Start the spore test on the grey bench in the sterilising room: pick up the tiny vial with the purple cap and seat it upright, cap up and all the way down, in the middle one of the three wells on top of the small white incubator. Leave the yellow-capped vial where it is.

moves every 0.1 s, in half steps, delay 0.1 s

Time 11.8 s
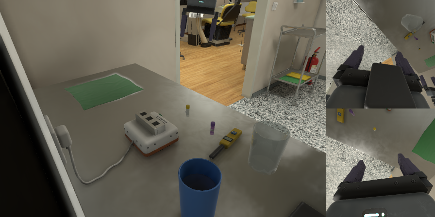C531 R528544445485598491405487527094e586454504 L617531351492598515404488527094e663445280

hold
B504504500
B513513500
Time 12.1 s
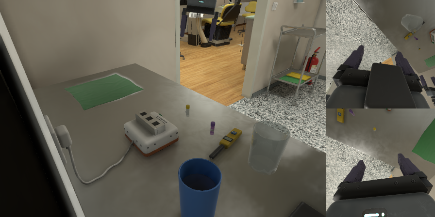C531 R528544445485598491405487527094e586454504 L617531351492598515404488527094e663445280

B524524500
B532532500
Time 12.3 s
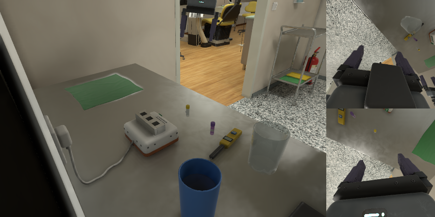C531 R527544441485598491405487527094e585454501 L617531347492598515404488527094e662445277

B535535500
B532532500
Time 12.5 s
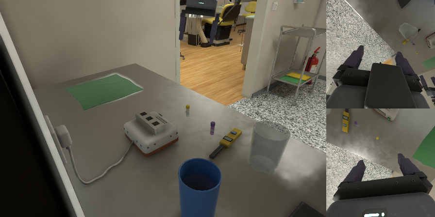C531 R525544430485598491405487527094e583454491 L615531336492599515404488527094e661445268

B524524500
B513513500
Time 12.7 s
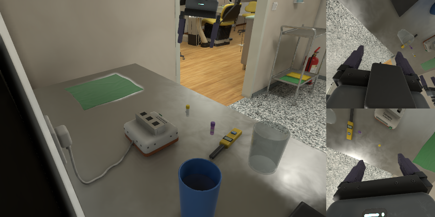C531 R524544420485598491405487527094e582454481 L613531325492599515404488527094e659445257

hold
hold
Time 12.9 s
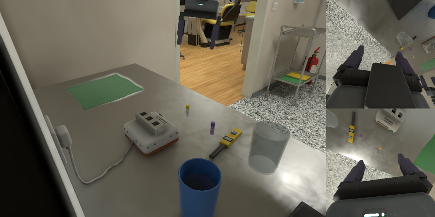C531 R523544417485598491405487527094e581454476 L613531322492598515404488527094e658445252

hold
hold
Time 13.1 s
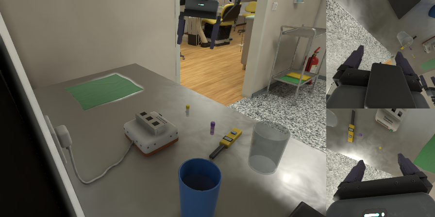C531 R523544418485598491405487527094e581454476 L613531324492598515404488527094e658445252

hold
R502502500500500500460
R506512492498504500460
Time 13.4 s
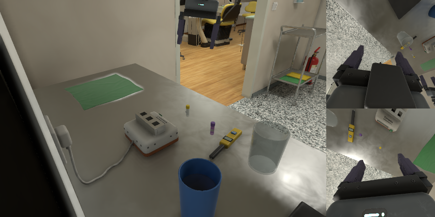C531 R524544418485598491405487527094e581454476 L613531324492598515404488527094e658445253

R513524485496510501460
R521538476492516500500
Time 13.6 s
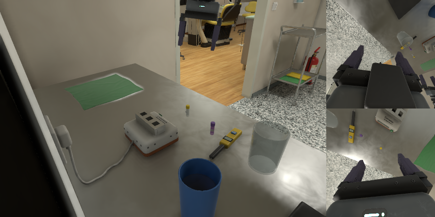C531 R525547416484598491406488531088e581456477 L613531323492598515404488527094e658445253

R528550469488522501460
R527552467486528501460
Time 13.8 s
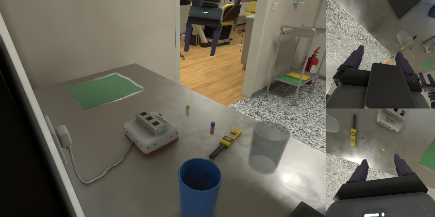C531 R527551414484598488408489536067e581458477 L613531323492598515404488527094e658445253

R525550467484530504500
R521546468485530506500
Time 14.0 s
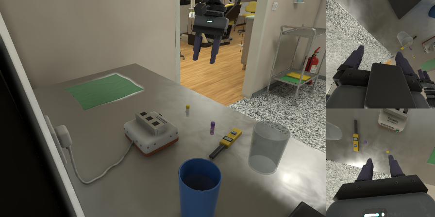C531 R530556410481597485412491547038e580462478 L613531323492598515404488527094e658445253

R520544471485530506500
R518544471485532506500
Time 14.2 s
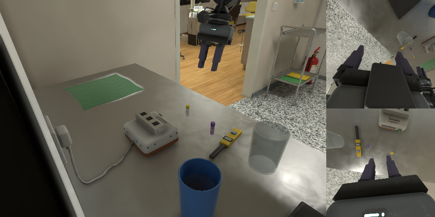C531 R532562407477596482419492558034e581465479 L613531323492598515404488527094e658445253

R518544473485532506500
R518546473485530508500
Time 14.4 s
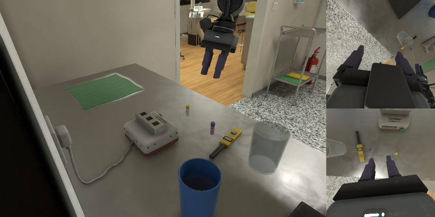C531 R535568403472594479429495570034e580469479 L613531323492598515404488527094e658445253

R516546472486530510500
R517550469488530509500
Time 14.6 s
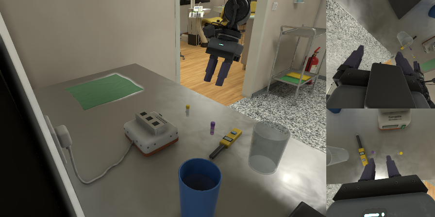C531 R536572401468592478435496576034e580471479 L613531323492598515404488527094e658445253

R517554469488530509500
R515556468490526509500
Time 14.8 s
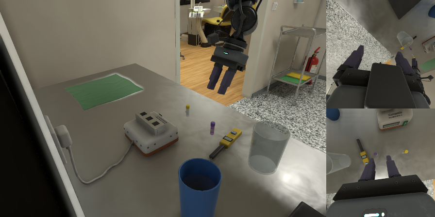C531 R538577397462590477445498583034e580478479 L613531323492599515404488527094e658445253

R513556470492522508500
R511544475495514505500
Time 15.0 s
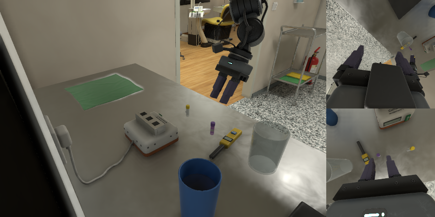C531 R540584394458588478453499588034e580488479 L613531323492599515404488527094e658445253

R507530484499504502500
R500514492
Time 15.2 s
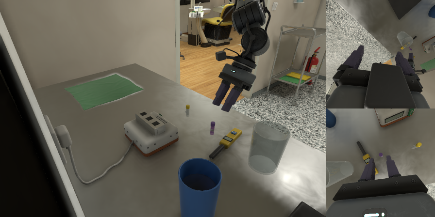C531 R542588391455587479457500590034e581496478 L613531323492599515404488527094e658445253

hold
hold
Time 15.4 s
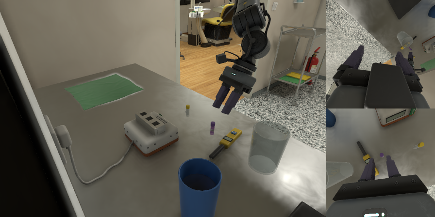C531 R541589391455587478457500590034e581498478 L613531323492598515404488527094e658445253

hold
R496508499
R489520498500500500496
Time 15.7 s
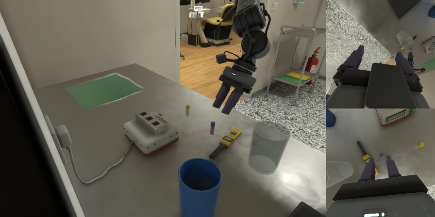C531 R541589391455587478456500590034e581498478 L613531323492598515404488527094e658445253

R483530496
R478536495
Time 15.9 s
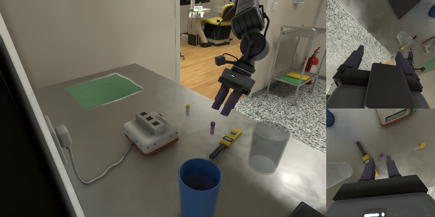C531 R540591391455587478456500590034e582500477 L613531323492598515404488527094e658445253

R480540494
R482538492
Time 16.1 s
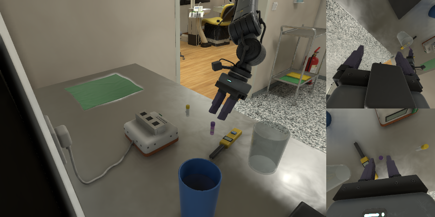C531 R538595390455587478456500590034e582504476 L613531323492598515404488527094e658445253

R486528493
R489518496
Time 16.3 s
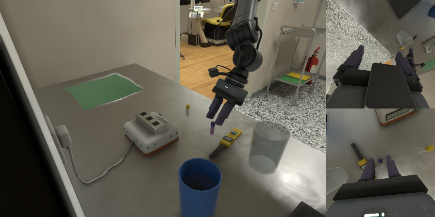C531 R536600389455587478456500590034e583509475 L613531323492598515404488527094e658445253

R494510499
R500502498498500500496
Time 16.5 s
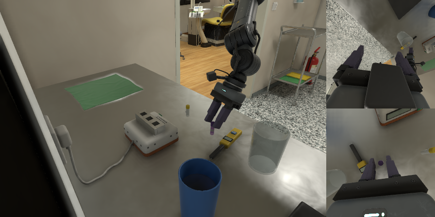C531 R535602389455587478456500590030e583511474 L613531323492599515404488527094e658445253

R500500500
R500500502500502500496
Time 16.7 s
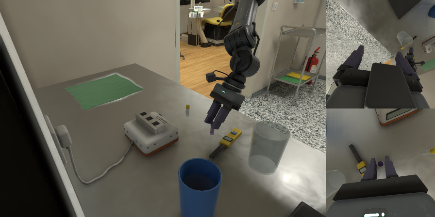C531 R535602388455587478456500590026e583511474 L613531323492598515404488527094e658445253

R500500500
R500500498500500500496
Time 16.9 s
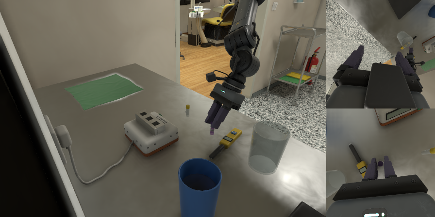C531 R535603389455587478457500590022e583511474 L613531323492598515404488527094e658445253

hold
R500500500500500500496
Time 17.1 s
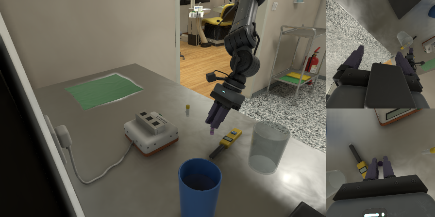C531 R535603389455587478457500590018e583511474 L613531323492598515404488527094e658445253

hold
R500498500500500500496
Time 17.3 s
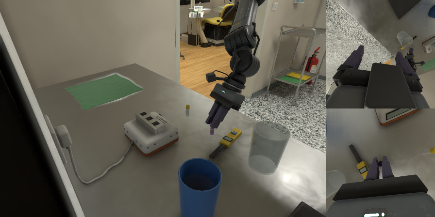C531 R535603389455587478457500590014e583511474 L613531323492598515404488527094e658445253

hold
R500500500500500500496
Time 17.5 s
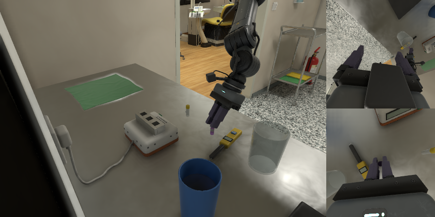C531 R535602389455587478457500590014e583511474 L613531323492598515404488527094e658445253

hold
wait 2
R500486500
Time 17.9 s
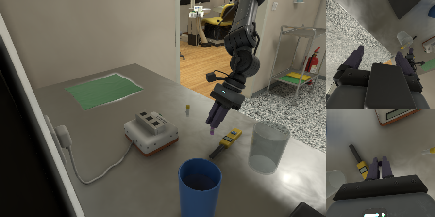C531 R535602389455587478457500590013e583511474 L613531323492598515404488527094e658445253

R498472500
R490456500500502500500
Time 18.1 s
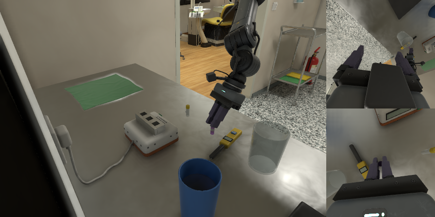C531 R535600388455587478457500590013e583509474 L613531323492598515404488527094e658445253

R480444501500504500500
R467432500502506500500
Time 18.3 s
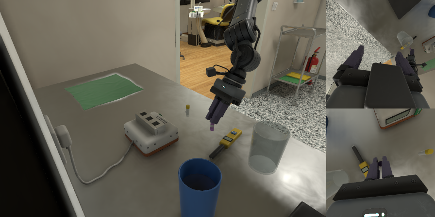C531 R534597389455586478458500591013e582508475 L613531323492598515404488527094e658445253

R454426498502510500500
R446426498500512500500
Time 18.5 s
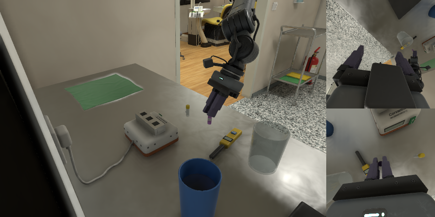C531 R530589389454586480460500591013e580505474 L613531323492598515404488527094e658445253

R440430498500514500500
R432442498502516500500
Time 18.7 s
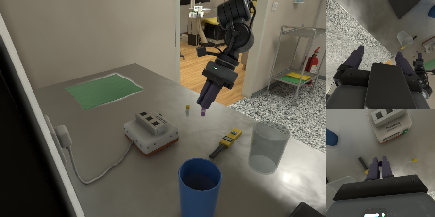C531 R524581388453586481464500593013e578504473 L613531323492598515404488527094e658445253

R423456496502516500497
R417482497500514500500
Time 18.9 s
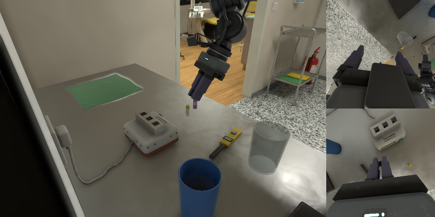C531 R517574388452586485469500595012e576507469 L613531323492598515404488527094e658445253

R413502498500512500500
R423512498500508502500
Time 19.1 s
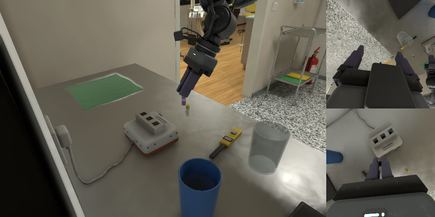C531 R508572387452587487475500597012e573510464 L613531323492599515404488527094e658445253

R437514496500506502500
R454514498
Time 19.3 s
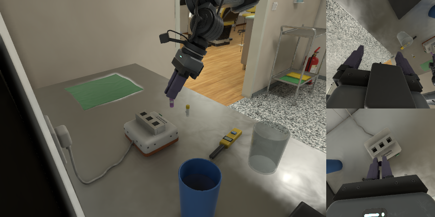C531 R499573387451587489478500598012e571512459 L613531323492599515404488527094e658445253

R469508499
R485504499
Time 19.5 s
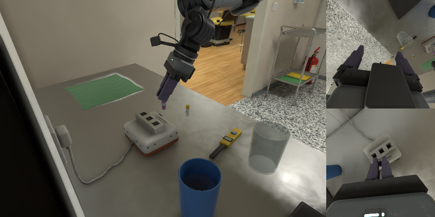C531 R493574386451587490479500598012e569514455 L613531323492599515404488527094e658445253

hold
hold
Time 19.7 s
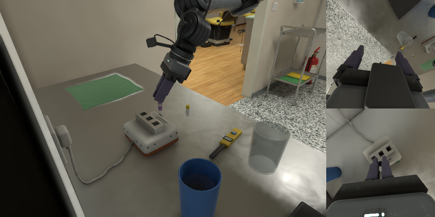C531 R492575386451587490479500598012e569514455 L613531323492598515404488527094e658445253

hold
R490502500500502500500
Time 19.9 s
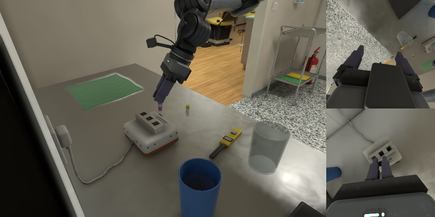C531 R492575386451587490479500598012e569514455 L613531323492598515404488527094e658445253

R479502499
R472502496
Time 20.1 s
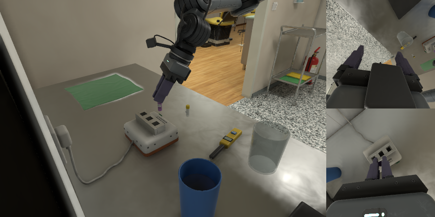C531 R490575386451587490480500598012e568515453 L613531323492598515404488527094e658445253

R470504497
R472512496
